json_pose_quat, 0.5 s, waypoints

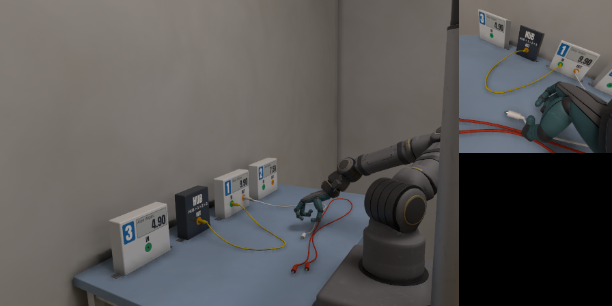R 354 -203 42, 1 44 -90, 100 -2 0, 13, tips 14 22 90, 14 58 92, 5 37 62. Base. Camera -89 860 489, 56 -81 -18, -83 -56 -5
{"arm": {"position": [0.354, -0.203, 0.042], "rotation": [0.158, -0.697, -0.680, -0.163], "gripper": 0.013, "thumb": [0.014, 0.022, 0.090], "index": [0.014, 0.058, 0.092], "middle": [0.005, 0.037, 0.062]}, "base": [0.000, 0.000, 0.000]}

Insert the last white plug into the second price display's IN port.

{"arm": {"position": [0.357, -0.177, 0.007], "rotation": [0.171, -0.624, -0.749, -0.143], "gripper": 0.010, "thumb": [0.014, 0.023, 0.091], "index": [0.015, 0.056, 0.092]}, "base": [0.000, 0.000, 0.001]}
